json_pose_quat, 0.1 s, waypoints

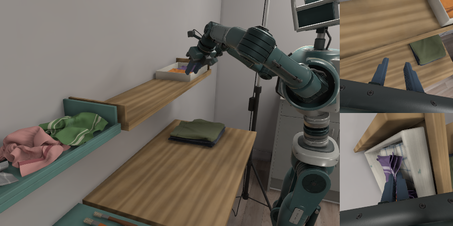R 652 -368 1209, 77 -8 -63, -63 7 -77, 4. L 502 152 1277, 50 -30 -81, -51 -86 0, 33. Base. Camera 104 1278 1509, 38 -86 -33, -91 -41 1
{"right": {"position": [0.652, -0.368, 1.209], "rotation": [0.288, -0.605, 0.672, -0.317], "gripper": 0.004}, "left": {"position": [0.502, 0.152, 1.277], "rotation": [0.083, 0.917, -0.251, 0.298], "gripper": 0.033}, "base": [0.000, 0.000, 0.000]}

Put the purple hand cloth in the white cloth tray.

{"right": {"position": [0.651, -0.369, 1.205], "rotation": [0.290, -0.608, 0.668, -0.317], "gripper": 0.000}, "left": {"position": [0.502, 0.152, 1.276], "rotation": [0.083, 0.918, -0.247, 0.298]}}
